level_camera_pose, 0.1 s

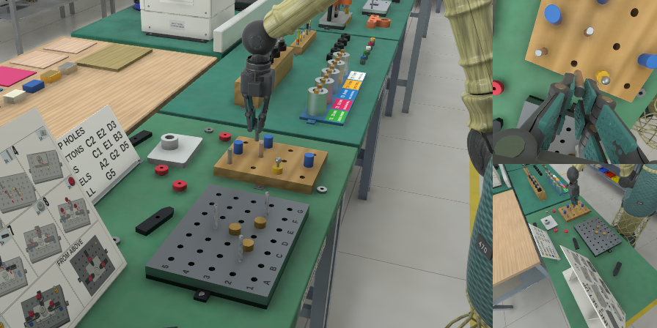R 46 640 1394, 1 100 0, 98 -1 -21, 12. Base. Camera 815, 1 48 88, 100 -3 0
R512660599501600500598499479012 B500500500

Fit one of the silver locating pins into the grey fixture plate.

R514659585501600499598499479008
